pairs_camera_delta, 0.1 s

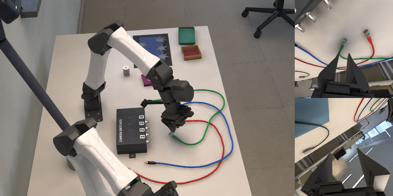R 93 327 1460, 73 -10 67, -41 -85 33, 75. L 100 112 1832, 35 80 49, 63 -59 51, 25. Camera 1316, -5 -77 -64

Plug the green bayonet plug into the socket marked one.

L: position x=+1 y=+2 z=-1 rotation rx=+1.3 ry=+2.4 rz=+1.7
